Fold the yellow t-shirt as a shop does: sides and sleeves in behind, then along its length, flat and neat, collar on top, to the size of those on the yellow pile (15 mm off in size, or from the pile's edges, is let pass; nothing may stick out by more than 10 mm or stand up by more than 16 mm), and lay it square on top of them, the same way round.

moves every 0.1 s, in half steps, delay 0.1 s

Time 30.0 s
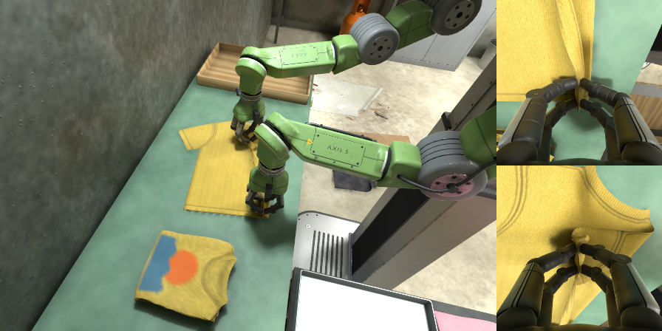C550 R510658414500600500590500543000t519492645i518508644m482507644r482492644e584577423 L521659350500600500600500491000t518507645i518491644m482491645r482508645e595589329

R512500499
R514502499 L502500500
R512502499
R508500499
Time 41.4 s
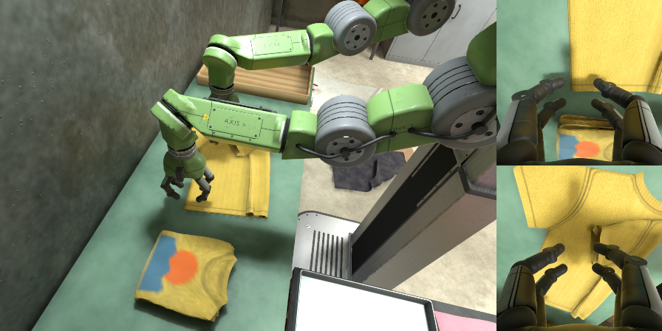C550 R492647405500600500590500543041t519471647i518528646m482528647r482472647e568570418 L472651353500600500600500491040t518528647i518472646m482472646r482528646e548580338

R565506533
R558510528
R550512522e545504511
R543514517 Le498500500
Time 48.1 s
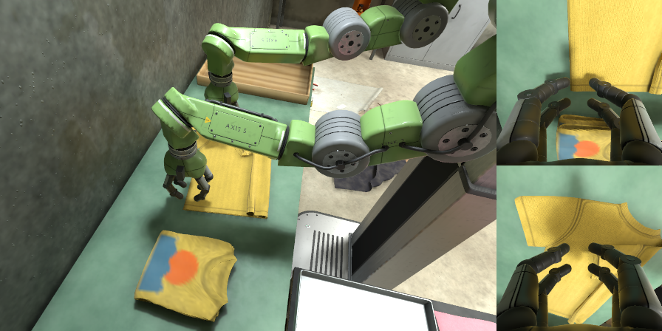C550 R489646415500600500590500543027t519479646i518522647m482521647r482479646e566575422 L472650353500600500600500491027t518522647i518479647m482479647r482521647e549589338

R502498500e496504500 Le494504502
Re496504500 Le496504502
Re496502500 Le496504502
Re498508500 Le496512500
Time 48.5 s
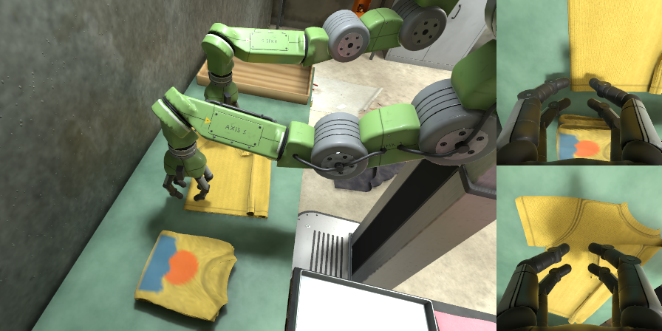C550 R489646415500600500590500543027t519479646i518522647m482521647r482479646e566576422 L472650353500600500600500491027t518522647i518479647m482479647r482521647e548590338

hold
hold
L502496500
hold
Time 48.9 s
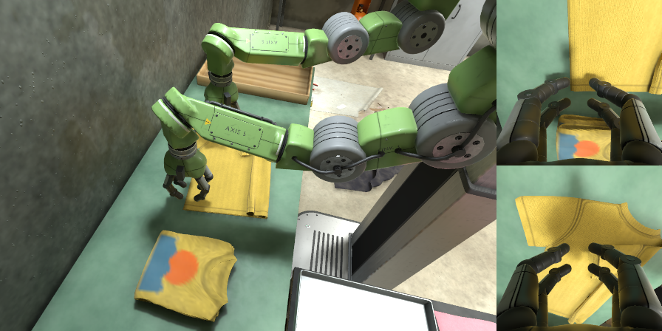C550 R489646415500600500590500543027t519479646i518522647m482521647r482479646e566578422 L472650353500600500600500491027t518522647i518479647m482479647r482521647e548592338

hold
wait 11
R502496500e498506500 L502496500e496508500
Re498512500 Le496514500
Re498516500 Le494520502
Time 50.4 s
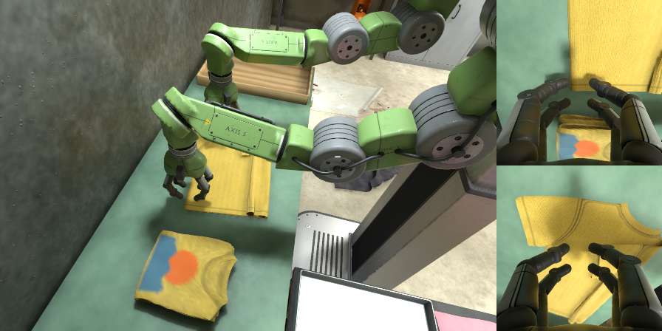C550 R489646415500600500590500543027t519479646i518522647m482521647r482479646e566578422 L472650353500600500600500491027t518522647i518479647m482479647r482521647e548592338

Re496518500 Le494518502
Re496516500 Le494516502
Re496512500 Le494512502
Re496508500 Le494508502
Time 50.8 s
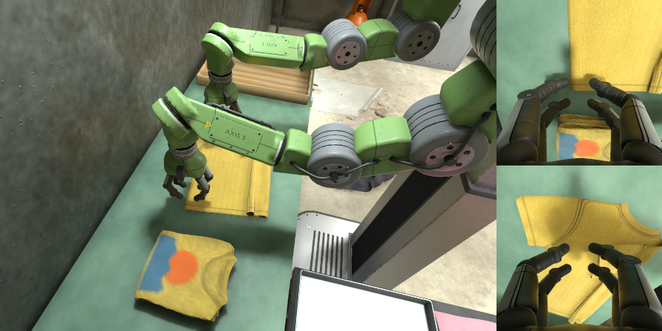C550 R489646415500600500590500543027t519479646i518522647m482521647r482479646e566582422 L472650353500600500600500491027t518522647i518479647m482479647r482521647e548596338

Re496506500 Le494506502
Re496504500 Le494504502
Re496504500 Le496504502
Re496504500 Le496502502
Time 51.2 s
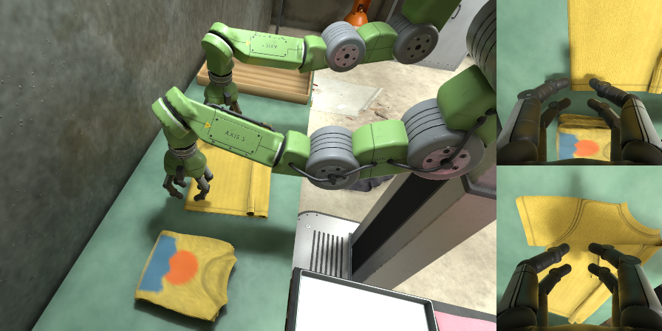C550 R489646415500600500590500543027t519479646i518522647m482521647r482479646e566583422 L472650353500600500600500491027t518522647i518479647m482479647r482521647e548598338

Re496502500 Le496502502
Re496500500 Le496502502
Re496500500 Le496502502
hold
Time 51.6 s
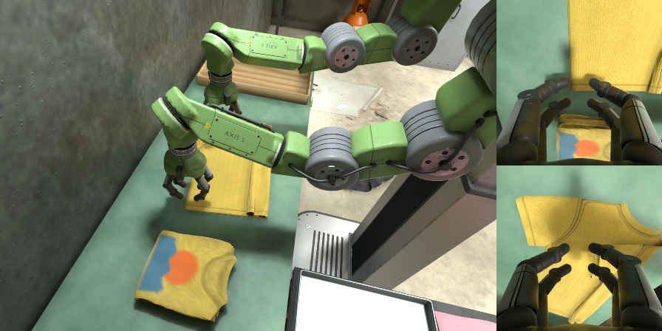C550 R489646415500600500590500543027t519479646i518522647m482521647r482479646e566584422 L472650353500600500600500491027t518522647i518479647m482479647r482521647e548599338

hold
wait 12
R484498501
R468500500
R456500499 L502502500
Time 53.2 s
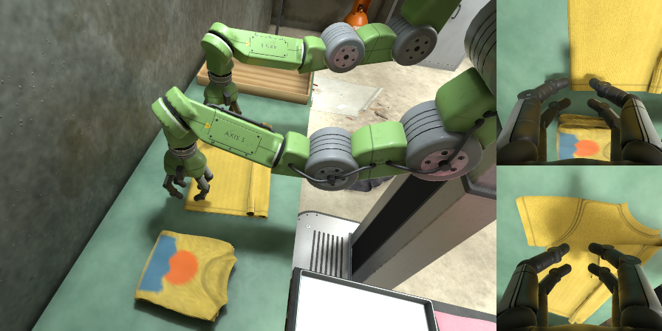C550 R488646415500600500590500543027t519479646i518522647m482521647r482479646e565583422 L472650353500600500600500491027t518522647i518479647m482479647r482521647e548599338

R456504499 L502504500
R456504501 L502504502
R458504501 L502504502
R460506501 L504506502
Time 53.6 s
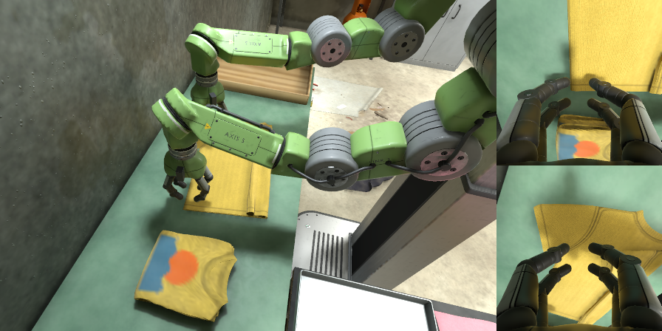C550 R478647415501600500590499543027t519479646i518522647m482521647r482479646e555580421 L472651353500600500600500491027t518522647i518479647m482479647r482521647e548599338

R462508501 L504506502
R466512500 L504508502
R468512500 L502508502
R472514502 L502508500
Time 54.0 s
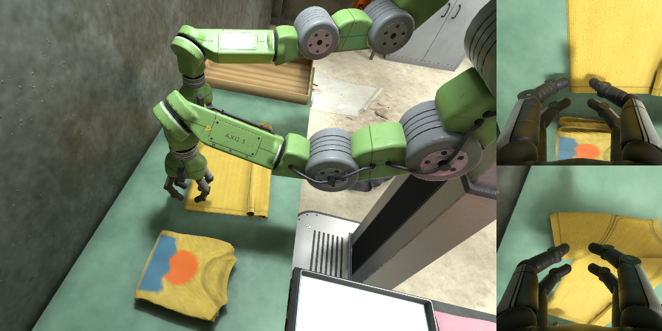C550 R470649415501600500590499543027t519479646i518522647m482521647r482479646e546575421 L472652353500600500600500491027t518522647i518479647m482479647r482521647e548600339

R476514502 L502506502
R480514501500498502500 L502506502
R484512503e472482500 L504508502e496498500
R488512503 L504506500
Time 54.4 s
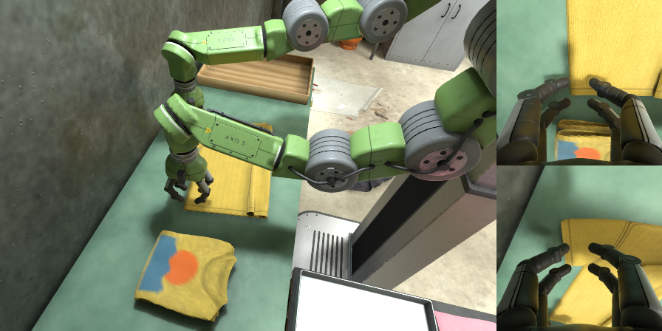C550 R464653415501600500590499544027t519479646i518522647m482521647r482479646e539570420 L472654353500600500600500491027t518522647i518479647m482479647r482521647e548600339

R492510503 L504506500
R498502500
L502500502
hold
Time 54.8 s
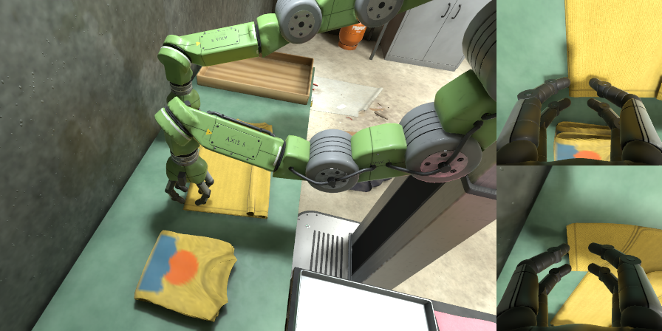C550 R461655415500600500590500544027t519479646i518522647m482521647r482479646e534566420 L473656353500600500600500491027t518522647i518479647m482479647r482521647e549600338

hold
R508498501
hold
hold
